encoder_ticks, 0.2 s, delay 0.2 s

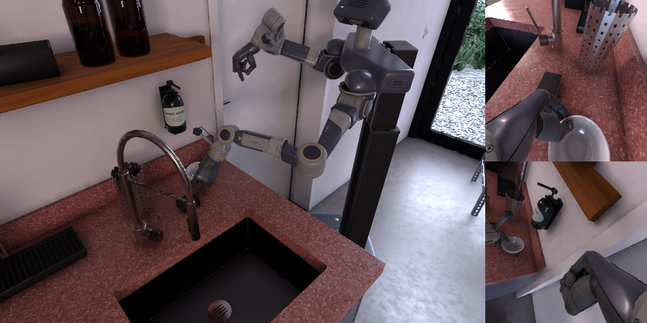R joints -2 112 -64 72 66 -110 66, 490 64 1263, 0 0 -100, 100 0 0, 0, tips 24 46 83, 17 49 125, 6 43 76, -10 40 67, -23 38 64. L joints 49 72 -80 72 46 -69 116, 663 333 957, 46 -42 -78, -24 -91 34, 0, tips 16 -41 124, 21 -54 125, 3 -51 125, -12 -47 121, -27 -50 109. Torso joints 602. Camera 418 1282 1705, 5 -82 -57, -100 -5 -2
2022,3322,1316,2868,2799,799,2803,0,24,46,83,17,49,125,6,43,76,-10,40,67,-23,38,64,2607,2872,1134,2866,2576,1262,3366,0,16,-41,124,21,-54,125,3,-51,125,-12,-47,121,-27,-50,109,602

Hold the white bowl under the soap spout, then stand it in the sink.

2003,3331,1296,2867,2772,822,2782,0,21,44,80,17,46,124,6,44,74,-10,40,66,-22,39,60,2609,2896,1159,2877,2598,1230,3349,0,18,-73,107,19,-33,115,5,-41,119,-12,-45,120,-27,-51,109,603
